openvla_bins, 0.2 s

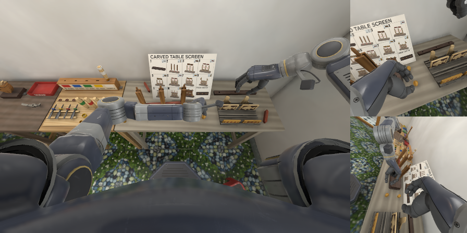R 307 -116 521, -9 44 90, -92 -37 9, 30, tips 15 24 124, 24 70 126, 6 69 126, -10 40 66, -21 39 60. L 166 -29 649, 45 44 78, 2 87 -50, 15, tips 15 -32 124, 24 -62 125, 6 -62 125, -10 -40 66, -21 -39 60. Base. Head 0 62. Camera 715, 0 -47 -88

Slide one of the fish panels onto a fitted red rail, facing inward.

128 128 128 128 128 128 80 128 128 128 128 128 128 128 128 128 128 128 128 128 128 128 159 118 145 129 142 121 40 128 128 128 128 128 128 128 128 128 128 128 128 128 128 128 128 128 128 128 128
